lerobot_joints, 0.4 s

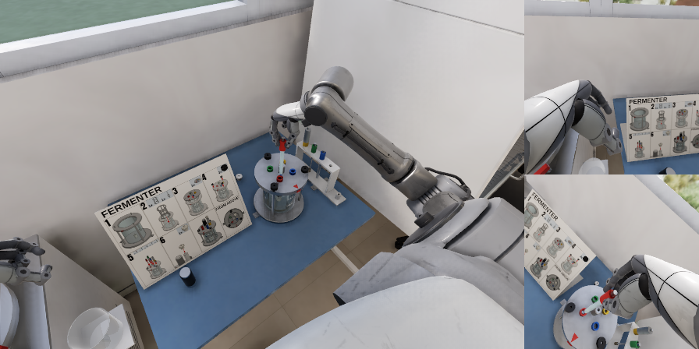R joints 10 51 1 122 53 -82 12, 560 -418 1123, -1 0 -100, 96 30 0, 11, tips 16 37 134, 27 63 135, 7 66 135, -11 47 60. L joints 50 80 -85 134 4 -41 132, 538 203 1123, 12 -56 -82, -98 -21 0, 18, tips 16 -27 122, 18 -75 123, 7 -47 80, -11 -43 71. Torso joints 921. Base. Head -34 48. Camera 120 -44 1618, 55 -37 -75, -56 -83 0
{"right_j1.pos": 9.6, "right_j2.pos": 51.0, "right_j3.pos": 1.1, "right_j4.pos": 122.1, "right_j5.pos": 52.9, "right_j6.pos": -82.3, "right_j7.pos": 11.7, "right_grip.pos": 11, "right_thumb_x.pos": 16.4, "right_thumb_y.pos": 37.3, "right_thumb_z.pos": 133.8, "right_index_x.pos": 27.2, "right_index_y.pos": 63.3, "right_index_z.pos": 135.5, "right_middle_x.pos": 7.2, "right_middle_y.pos": 65.6, "right_middle_z.pos": 134.7, "right_ring_x.pos": -10.8, "right_ring_y.pos": 47.0, "right_ring_z.pos": 60.1, "left_j1.pos": 50.0, "left_j2.pos": 80.0, "left_j3.pos": -85.4, "left_j4.pos": 134.2, "left_j5.pos": 3.8, "left_j6.pos": -41.5, "left_j7.pos": 132.3, "left_grip.pos": 17, "left_thumb_x.pos": 15.8, "left_thumb_y.pos": -27.0, "left_thumb_z.pos": 122.4, "left_index_x.pos": 17.6, "left_index_y.pos": -74.8, "left_index_z.pos": 123.3, "left_middle_x.pos": 7.0, "left_middle_y.pos": -47.2, "left_middle_z.pos": 80.0, "left_ring_x.pos": -10.6, "left_ring_y.pos": -43.3, "left_ring_z.pos": 71.2, "t1.pos": 920.7, "forward.pos": 0.0, "left.pos": 0.0, "turn_left.pos": 0.0, "pan.pos": -33.9, "tilt.pos": 48.0}

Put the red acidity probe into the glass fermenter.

{"right_j1.pos": 7.8, "right_j2.pos": 49.4, "right_j3.pos": 0.6, "right_j4.pos": 121.1, "right_j5.pos": 51.4, "right_j6.pos": -79.3, "right_j7.pos": 10.2, "right_grip.pos": 0, "right_thumb_x.pos": 18.4, "right_thumb_y.pos": 64.4, "right_thumb_z.pos": 122.8, "right_index_x.pos": 23.2, "right_index_y.pos": 47.8, "right_index_z.pos": 129.3, "right_middle_x.pos": 6.3, "right_middle_y.pos": 53.1, "right_middle_z.pos": 129.2, "right_ring_x.pos": -10.8, "right_ring_y.pos": 47.1, "right_ring_z.pos": 60.2, "left_j1.pos": 50.0, "left_j2.pos": 80.0, "left_j3.pos": -85.4, "left_j4.pos": 134.2, "left_j5.pos": 3.8, "left_j6.pos": -41.5, "left_j7.pos": 132.3, "left_grip.pos": 17, "left_thumb_x.pos": 16.1, "left_thumb_y.pos": -27.1, "left_thumb_z.pos": 122.4, "left_index_x.pos": 17.9, "left_index_y.pos": -74.6, "left_index_z.pos": 123.4, "left_middle_x.pos": 7.0, "left_middle_y.pos": -47.2, "left_middle_z.pos": 80.1, "left_ring_x.pos": -10.6, "left_ring_y.pos": -43.9, "left_ring_z.pos": 71.1, "t1.pos": 920.7, "forward.pos": -0.2, "left.pos": -0.2, "turn_left.pos": 0.0, "pan.pos": -33.9, "tilt.pos": 48.0}
